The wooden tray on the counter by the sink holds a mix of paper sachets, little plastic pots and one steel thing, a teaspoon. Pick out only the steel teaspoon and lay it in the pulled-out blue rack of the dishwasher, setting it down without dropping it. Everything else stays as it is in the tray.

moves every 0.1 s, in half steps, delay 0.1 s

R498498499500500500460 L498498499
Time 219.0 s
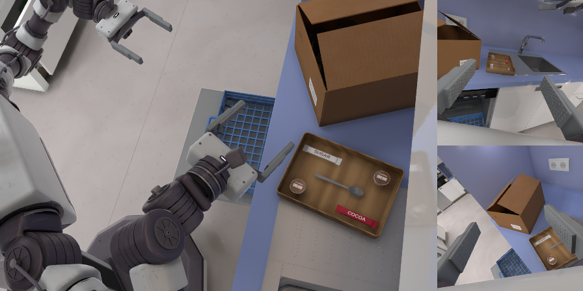C564 R496681337561529574572519433104e468671228 L431719417580507440440501420104e325743437

R507506500499504502460
R522520501498510503460
R541536506496520505460
R557552511494528508460e534478564
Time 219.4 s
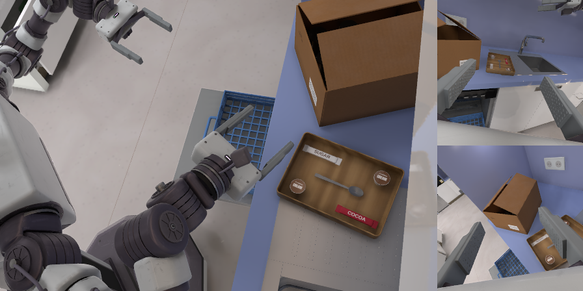C564 R500684338564531570568519429082e469671230 L431719417580507440440501420104e325743437

R563562513493532510461e533464573
R563566510493534510500e526454578
R561570509493534510500e522450587
R558574506493536510500e519446600
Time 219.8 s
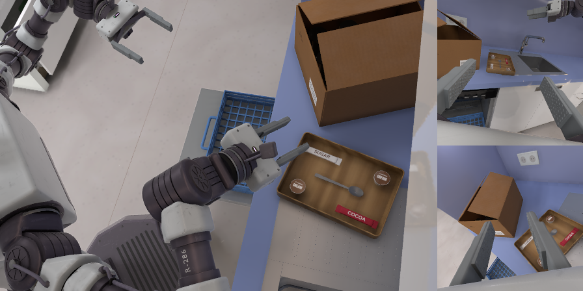C564 R514698341576540552548519415046e475665244 L431719417580507440440501420104e325743437

R554576506493536510500e514446611
R551578506493536510500e508452619
R549582505492536511500e502462630
R545582504493536510500e502486627
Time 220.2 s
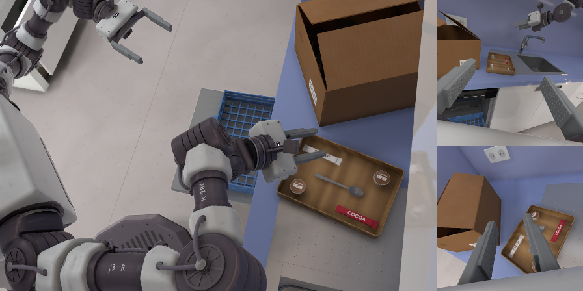C564 R526715343583548529523517404038e478654267 L431719417580507440440501420104e325743437

R539584502493536510500e507520616
R534588501493536512500e509542604
R533590500493536512500
R527590498493534510500
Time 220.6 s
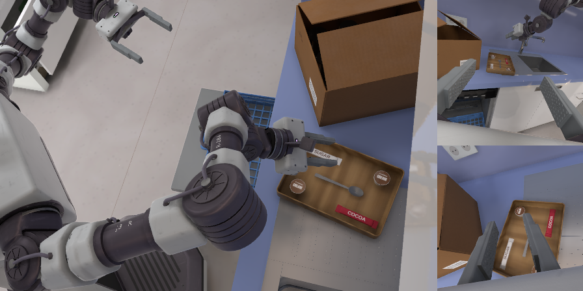C564 R535733344583556504496512401038e479656291 L431719417580507440440501420104e325743437

R522592497493534510500
R518594496493536510500
R514592495494534511500
R513588492494532511500
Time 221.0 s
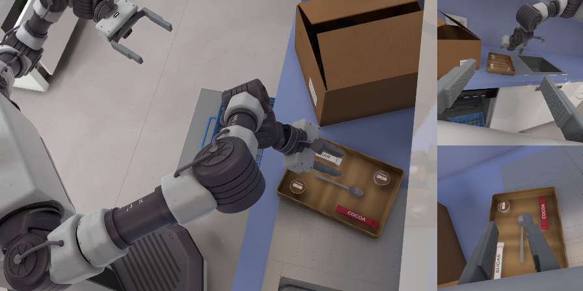C564 R540754344577561480470506405038e479671310 L431719417580507440440501420104e324743437

R510570490494526508500
R504552491496520505500
R500528493499512504500
hold
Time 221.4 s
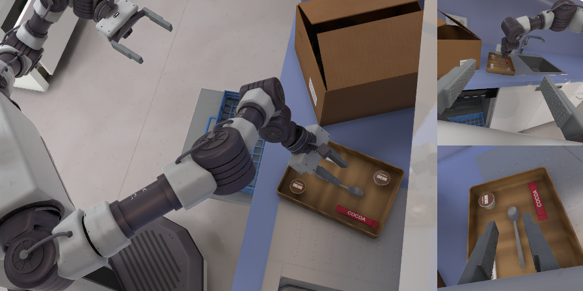C564 R542768343568564464454500411038e475687323 L431719417580507440440501420104e324743437

R498500496
hold
hold
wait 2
R496498495
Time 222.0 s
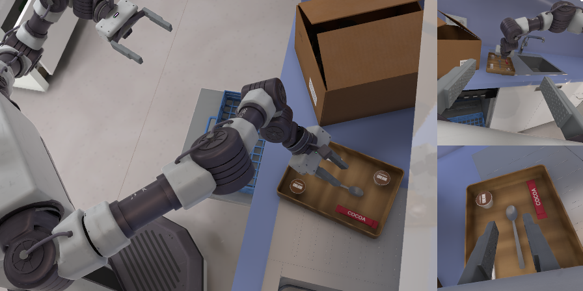C564 R542768343567564464453500412038e475688323 L431719417580507440440501420104e324743437

L498498496
hold
hold
R501500496500500500486
R505516494
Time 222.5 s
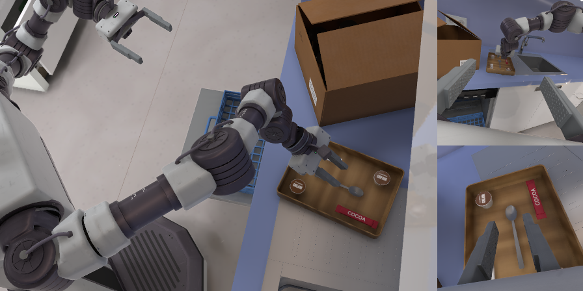C564 R542768342567564464453500412038e475688323 L431719417580507440440501420104e324743437

R509534492
R512550491
R510556493501500498500
R506546495
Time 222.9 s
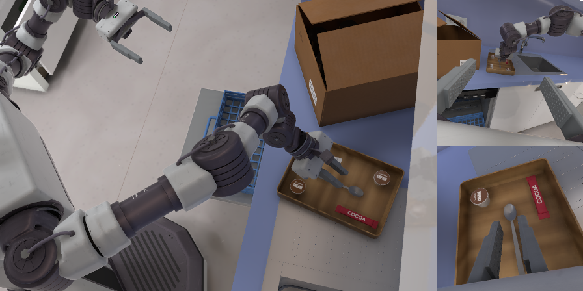C564 R544775341567564464453500412024e474694324 L431719417580507440440501420104e324743437

R502530494
R498514496
hold
hold
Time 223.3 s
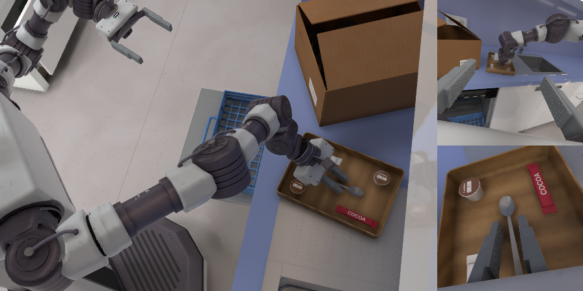C564 R545783341568564464453500412024e473700325 L431719417580507440440501420104e324743437

R500502497500500500476
hold
R497502498
hold
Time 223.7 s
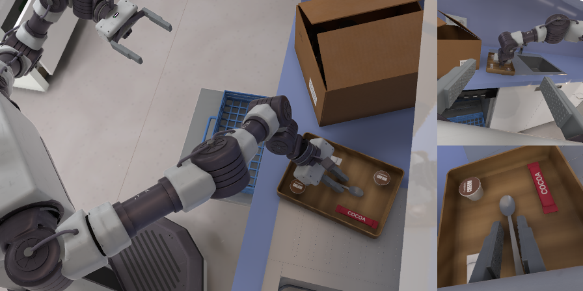C564 R545783341568564464453500412019e472701326 L431719417580507440440501420104e324743437

hold
R498496496
R498480496
R499458494
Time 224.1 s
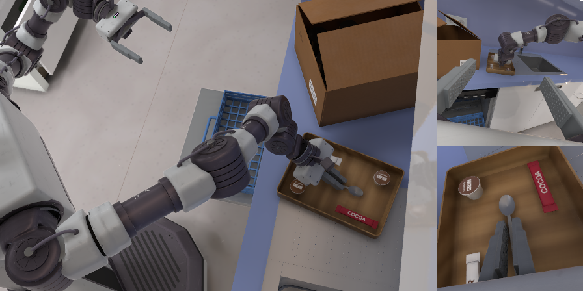C564 R545783341568564464453500412009e472701326 L431719417580507440440501420104e324743437

R498434496
R498424496
R498434496
R498454496
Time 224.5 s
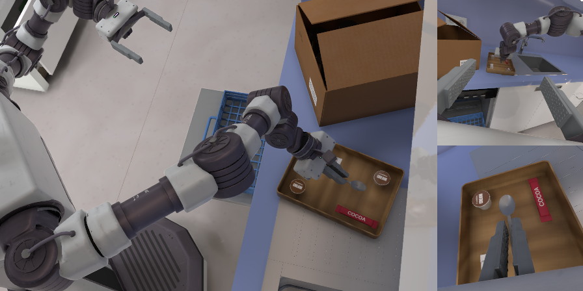C564 R545771341568564464453500412008e475691323 L431719417580507440440501420104e324743437

R498476496
hold
hold
R498498496
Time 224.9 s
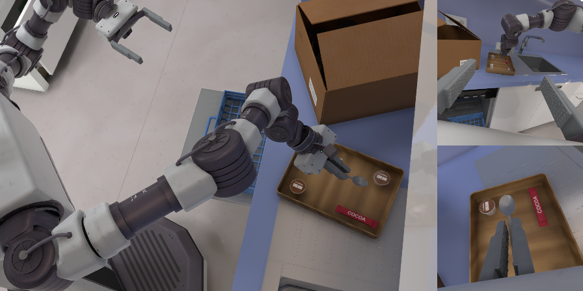C564 R545765341568564464453500412008e476687322 L431719417580507440440501420104e324743437

R497498498
R488496506500492500500
R474496515500484497500
R461496525500476497500
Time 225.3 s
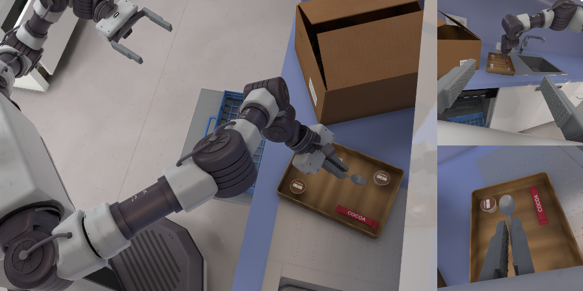C564 R543765342569564467457500410008e476686321 L431719417580507440440501420104e324743437

R451496538500470497500
R445494546498466496500e496476502
R444494550498464496500e493476510
R446494552498464499500e493480512
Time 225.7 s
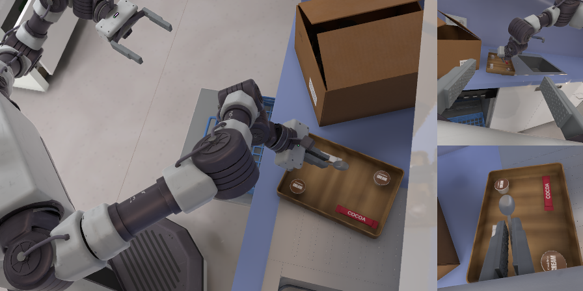C564 R533764352577561483478500402008e477682319 L431719417580507440440501420104e324743437

R447496553498464499500e494484508
R449496557500464497500e493486510
R448498558500462497500
R451498561500462497500
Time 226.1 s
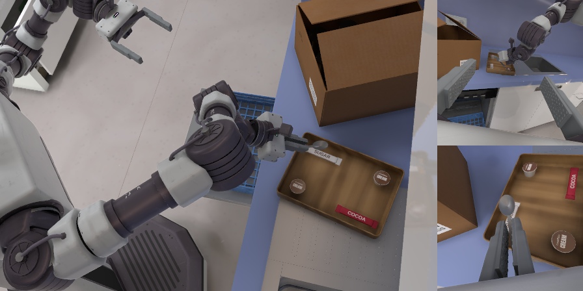C564 R521763364580560504506499400008e475677321 L431719417580507440440501420104e324743437

R454498563501464498500e501504498
R455498569501464498500
R459502567501464498500
R461504571501462498500e508512486
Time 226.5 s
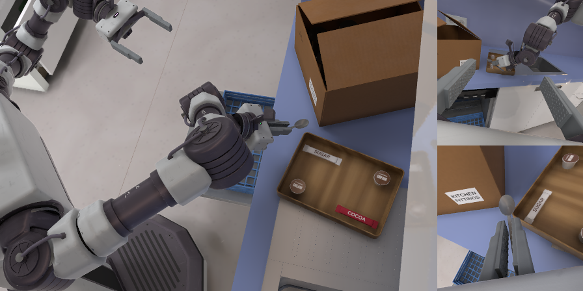C564 R512763379577559525532498405008e475677322 L431719417580507440440501420104e325743437

R461508571500462500500e514524478
R467512570500462500500
R468516571502462501500e508516486
R470520570502462501500e512530481
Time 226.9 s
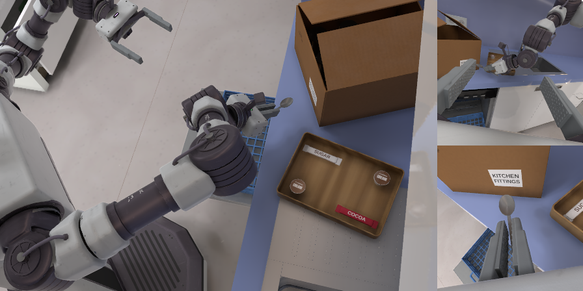C564 R504766395568559545557498418008e476680320 L431719417580507440440501420104e325743437

R471524568500462500500e509542482
R472530564500460500500e508546486
R471538561502460501500e504556488
R470544555502462501500e498558499
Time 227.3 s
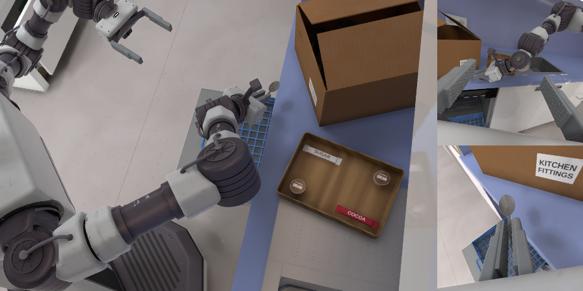C564 R498772410552559561577497437008e478687317 L431719417580507440440501420104e324743437

R470550550500464500500e492562507
R465564549500472500500e481574521
R463578545499484502500e469578534
R461592535e456580547
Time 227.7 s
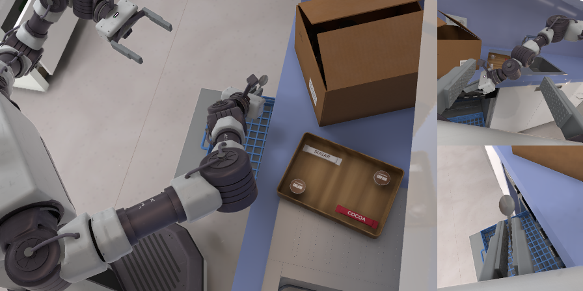C564 R492784422537560571589497455008e476700319 L431719417580507440440501420104e325743437

R461596528499500502500e449582547
R459600521496500502500e445596533
R462602511496500502500
R468600503496500502500
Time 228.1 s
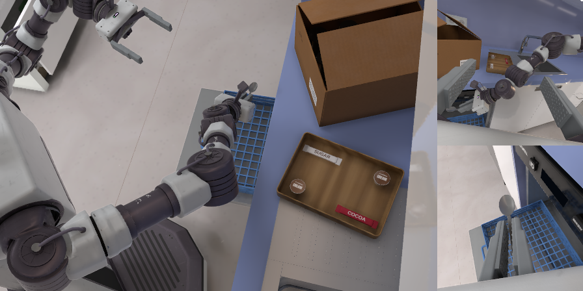C564 R483805428535562570590497457008e467718327 L431719417580507440440501420104e325743437

R472594501498500503500
R481572498e439568514
R489552494499500502500e451552508
R498526493e470526507
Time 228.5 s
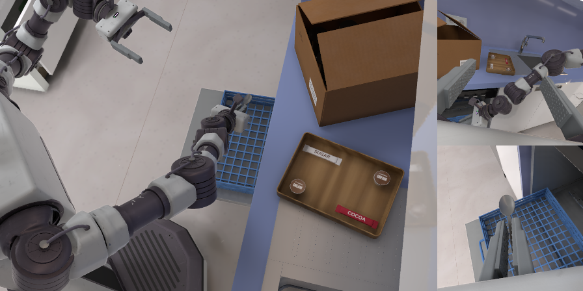C564 R479823429534564569590498457008e454734331 L431719417580507440440501420104e325743437

Re485510506
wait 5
R500496497
hold
hold
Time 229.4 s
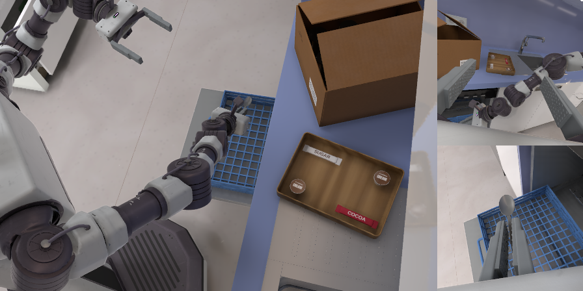C564 R479825429534564569590498457008e451737331 L431719417580507440440501420104e325743437

hold
R498500496 L498502496
R498506496e496512505 L498508496e503510502
R497516498e498522503 L500516497e505520504
R498524499e498530503 L500524497e505526504
R501528498e495534504 L500530497e503532502
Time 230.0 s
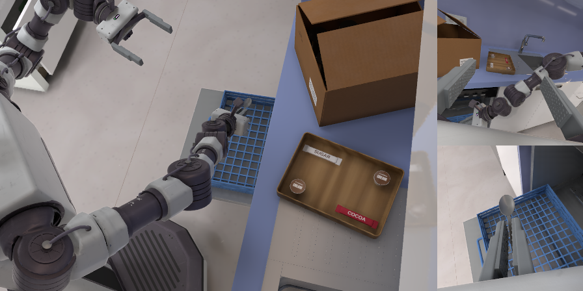C564 R478827429534564569590498457008e451739331 L431721417580507440440501420104e325745437

R500534497e494540505 L498536496e502536501
R498542496e488546506 L498542496e500540500
R498548496e482552507 L498548496e498542499
R497544498e488548506 L500546497e502542501
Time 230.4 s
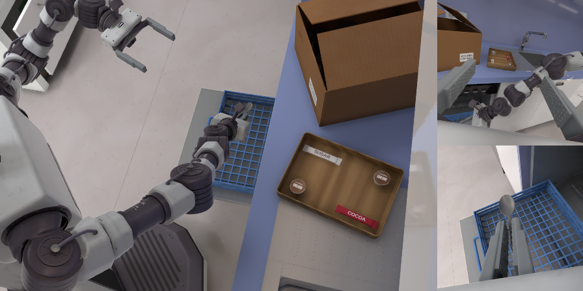C564 R479836429534564569590498457008e450747332 L431729417580507440440501420104e324753437

R498538499e494544505 L500540497e503540502
R500536497e496542502 L500536497e503540502
R498538496e496544502 L500538497e503540502
R500538497e495544504 L500538497e503540502
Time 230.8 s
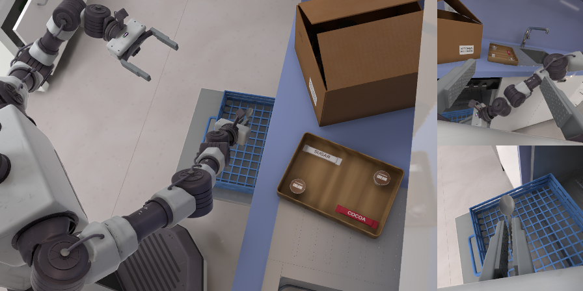C564 R478845429534564569590498457008e449757332 L431739417580507440440501420104e324762436

R500540497e495544504 L498540496e502542501
R500540497e495544504 L498540496e502542501
R500538497e498544503 L500540497e503542502
R498538496e496544502 L500540497e503542502
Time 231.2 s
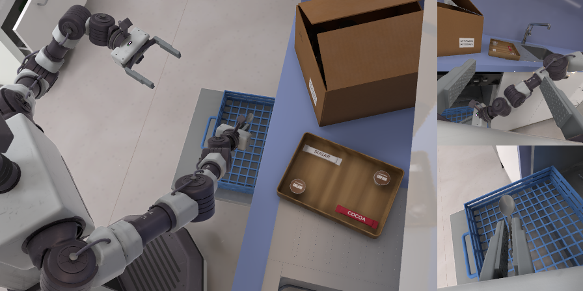C564 R479855429534564569590498457008e449766332 L431748417580507440440501420104e324772436

R500538497e496542502 L500540497e502540501
R500540497e492546504 L498542496e502542501
R498538499e495544504 L498540496e502540501
R498536496e498542503 L500538497e503540502
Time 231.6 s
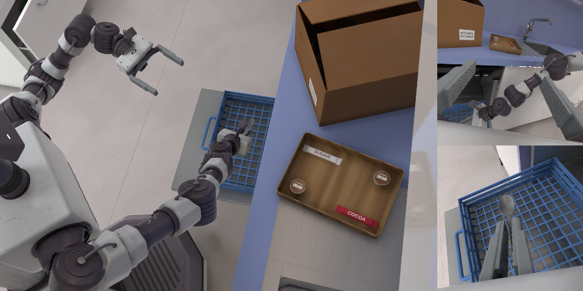C564 R479864429534564569590498457008e449775332 L431758417580507440440501420104e324781436

R500534497e498540503 L500536497e503538502
R500538497e496542502 L500538497e503540502
R498540499e493546502 L500540497e502540501
R500538497e495544504 L500538497e502540501
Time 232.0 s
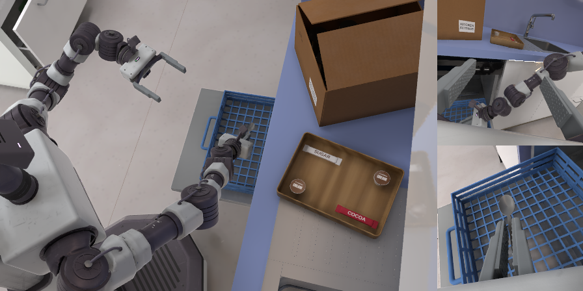C564 R479872429534564569590498457008e449784332 L431766417580507440440501420104e324789437

R498536496e498540503 L498536496e502538501
R500538497e495542504 L498540496e502540501
R498538499e495544504 L500540497e503540502
R498538499e496542502 L500538497e503540502
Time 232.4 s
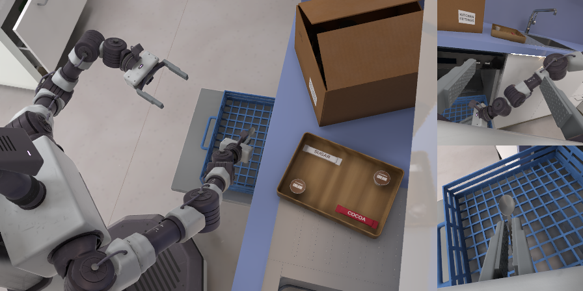C564 R479881429534564569590498457008e449793332 L431775417580507440440501420104e324798437

R500538497e496544502 L500540497e503542502
R500538497e496542502 L498538499e502540501
R498540496e493546502 L498542499e502542501
R498538499e495544504 L500540497e502540501
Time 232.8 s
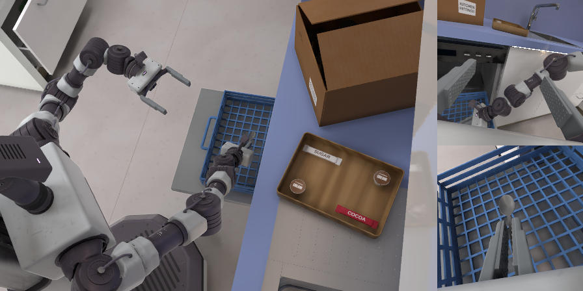C564 R479890429534564569590498457008e449801332 L431784417580507440440501420104e324807437

R500538497e496542502 L500538497e502540501
R500536497e498542503 L500536497e503540502
R500538497e496542502 L500538497e502540501
R498538499e495542504 L498540496e502542501
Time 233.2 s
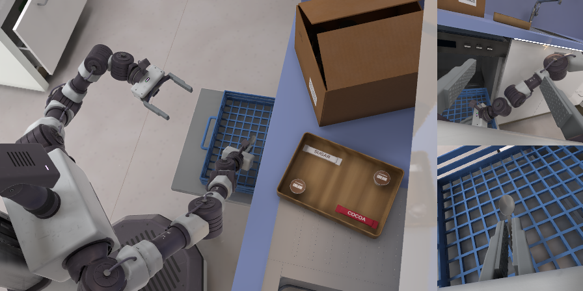C564 R478899429534564569590498457008e449810332 L431793417580507440440501420104e324816437

R498536499e496542502 L498538496e502540501
R500532497e500540500 L500534497e503538502
R500528497e506534499 L500530497e505536504
R498520499e507528500 L498522499e504532505
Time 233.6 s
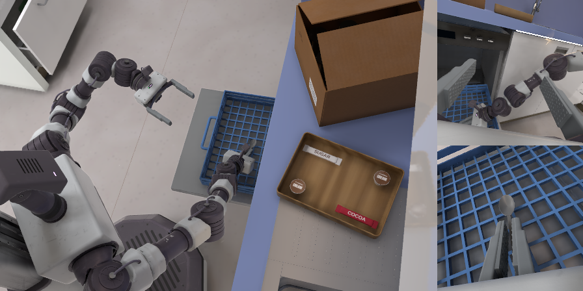C564 R478908429534564569590498457008e449819332 L431801417580507440440501420104e324825437

R498514499e502520501 L498514499e504520505
Re498510503
hold
L500500497
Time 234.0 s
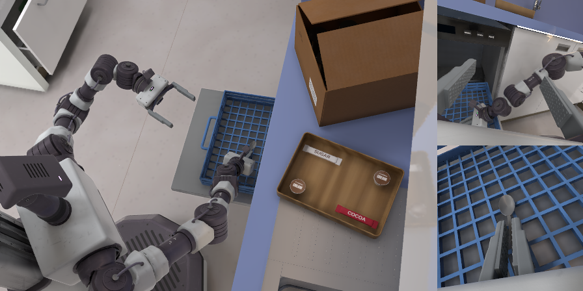C564 R478911429534564569590498457008e451823331 L431805417580507440440501420104e325829437

R500500497
hold
R500500497500500500540
R500498497498500499540
R500496497498500499540
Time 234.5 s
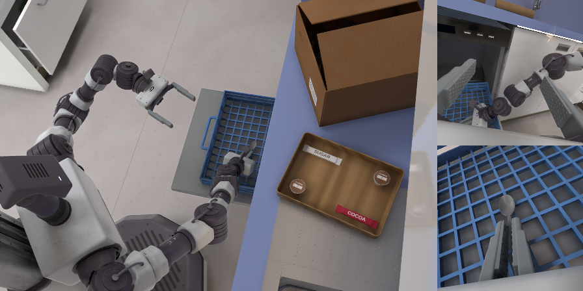C564 R478911429534564569590498457009e451823331 L431805417580507440440501420104e325829437

R497494500500500500540
R497494500502500501540
R497482500500500500540
R499464502500500500540
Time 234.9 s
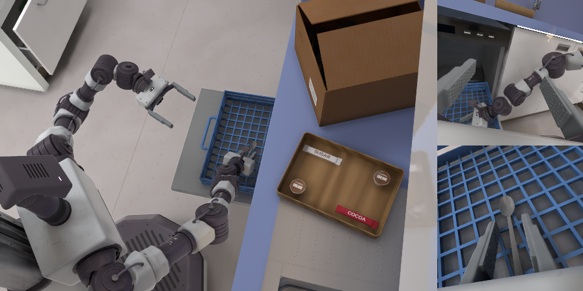C564 R479910428535564569590498457039e452822331 L431805417580507440440501420104e325829437

R498440506502508501540
R493420510502518501540
R487412520502524501536
R479418531502528501500
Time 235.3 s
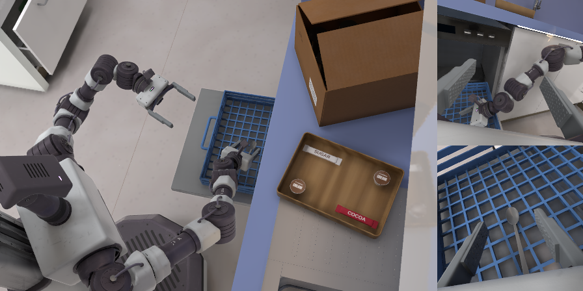C564 R478899430538564567587498451077e458814330 L431805417580507440440501420104e325829437

R476436532502526501500
R478458526502520501500
R486478515500512500500
R494492505
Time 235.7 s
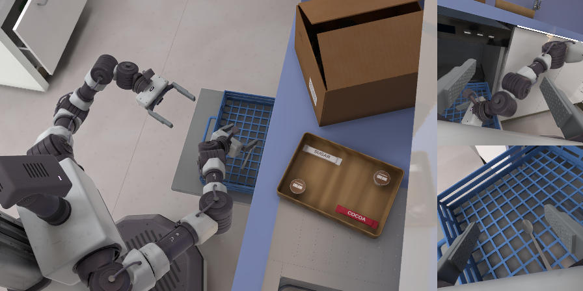C564 R473885436549564559577500437104e455810337 L431805417580507440440501420104e325829437

hold
hold
hold
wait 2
R500498500
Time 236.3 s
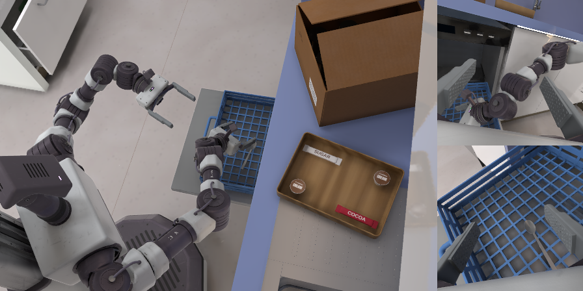C564 R473884437550564558576499435104e454810338 L431805417580507440440501420104e325829437

hold
R498498499
R498498499
hold
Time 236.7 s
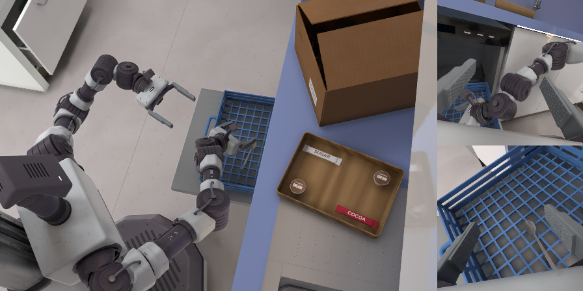C564 R473884437550564558576499435104e454810338 L431805417580507440440501420104e325829437

hold
hold
hold
hold
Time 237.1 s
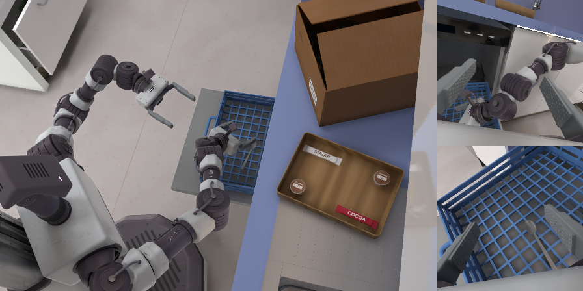C564 R473885437550564558576499435104e454810338 L431805417580507440440501420104e325829437

hold
hold
hold
hold
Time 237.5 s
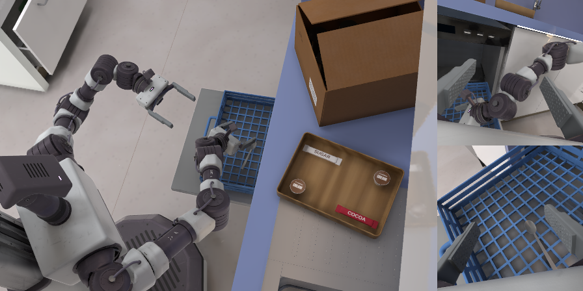C564 R473885437550564558576499435104e454810338 L431805417580507440440501420104e325829437

done
